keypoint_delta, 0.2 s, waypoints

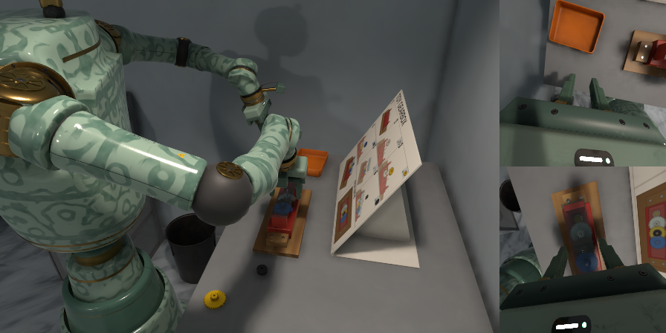R 61 535 764, 8 95 31, 97 0 -26, 58. L 33 492 1020, 33 94 4, -29 14 -95, 28. Base. Camera 623, -3 51 86, 100 6 0

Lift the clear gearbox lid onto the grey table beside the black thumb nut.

R500500500 B500500500
